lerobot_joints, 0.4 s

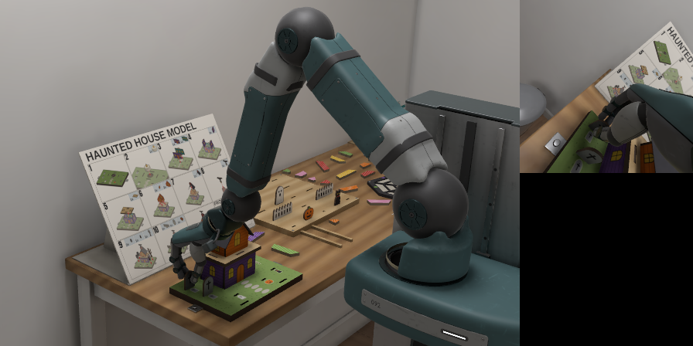R joints 92 43 122 -27 -7, 54 -518 848, -8 -9 -99, 7 -99 8, 15, tips 15 32 125, 22 61 126, 4 62 126. Torso joints 674. Base. Camera 1116 485 1620, -74 -58 -35, -62 78 3
{"j1.pos": 91.8, "j2.pos": 43.1, "j3.pos": 121.7, "j4.pos": -26.7, "j5.pos": -7.0, "grip.pos": 15, "thumb_x.pos": 15.3, "thumb_y.pos": 32.1, "thumb_z.pos": 124.6, "index_x.pos": 21.5, "index_y.pos": 61.5, "index_z.pos": 125.5, "middle_x.pos": 4.4, "middle_y.pos": 61.9, "middle_z.pos": 125.6, "t1.pos": 673.8, "forward.pos": 0.0, "left.pos": 0.0, "turn_left.pos": 0.0}

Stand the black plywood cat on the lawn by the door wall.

{"j1.pos": 92.0, "j2.pos": 33.8, "j3.pos": 124.0, "j4.pos": -19.7, "j5.pos": -6.4, "grip.pos": 16, "thumb_x.pos": 15.4, "thumb_y.pos": 31.6, "thumb_z.pos": 124.8, "index_x.pos": 21.5, "index_y.pos": 62.0, "index_z.pos": 125.6, "middle_x.pos": 4.4, "middle_y.pos": 61.9, "middle_z.pos": 125.7, "t1.pos": 673.9, "forward.pos": -0.1, "left.pos": 0.0, "turn_left.pos": 0.0}
